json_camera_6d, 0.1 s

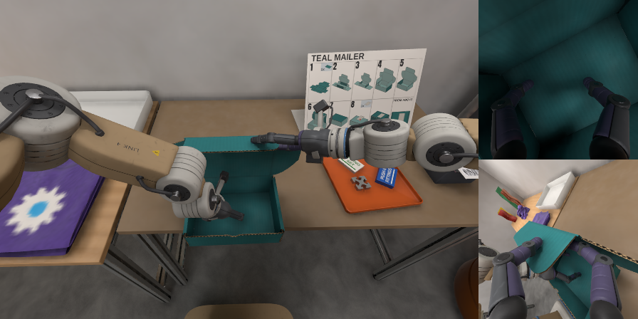R 58 -38 517, -83 -4 56, 55 13 82, 37, tips 0 -34 145, 0 20 143. L -46 145 640, 16 29 94, 92 30 -25, 82, tips 0 50 146, 0 -49 146. Base. Head -1 49. Camera 599, 0 -65 -76
{"right": {"position": [0.058, -0.038, 0.517], "rotation": [0.106, -0.991, 0.081, 0.554, 0.126, 0.823], "gripper": 0.037, "thumb": [0.000, -0.034, 0.145], "index": [0.000, 0.020, 0.143]}, "left": {"position": [-0.046, 0.145, 0.640], "rotation": [0.352, -0.909, 0.222, 0.922, 0.297, -0.247], "gripper": 0.082, "thumb": [0.000, 0.050, 0.146], "index": [0.000, -0.049, 0.146]}, "base": [0.000, 0.000, 0.000], "head": [-0.022, 0.861]}

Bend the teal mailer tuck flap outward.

{"right": {"position": [0.060, -0.029, 0.524], "rotation": [0.062, -0.998, 0.004, 0.577, 0.039, 0.816], "gripper": 0.000, "thumb": [0.000, -0.011, 0.139], "index": [0.000, -0.003, 0.133]}, "left": {"position": [-0.047, 0.151, 0.645], "rotation": [0.356, -0.905, 0.232, 0.921, 0.298, -0.251], "gripper": 0.067, "thumb": [0.000, 0.047, 0.146], "index": [0.000, -0.043, 0.148]}, "base": [0.000, 0.000, 0.000], "head": [-0.022, 0.861]}
